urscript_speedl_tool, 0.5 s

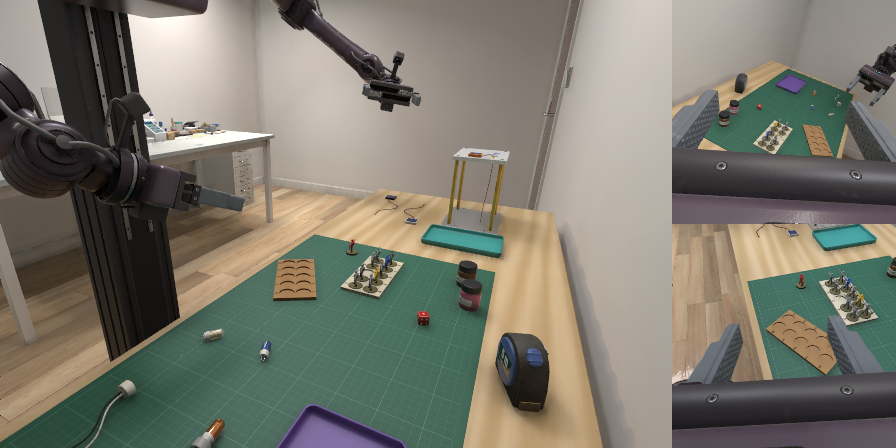R -173 159 526, 61 39 69, 76 -7 -64, 73. L 135 15 922, -6 7 -100, -99 -15 5, 110. Camera 326, 1 35 94, 100 -2 0

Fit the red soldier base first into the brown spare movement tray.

speedl(in_tool([0.036, 0.043, 0.218, 0.15, -0.49, -0.05]), a=5) # right
rq_move(120) # right
speedl(in_tool([0.000, 0.000, -0.001, 0.00, 0.00, 0.00]), a=5) # left
rq_move(0) # left
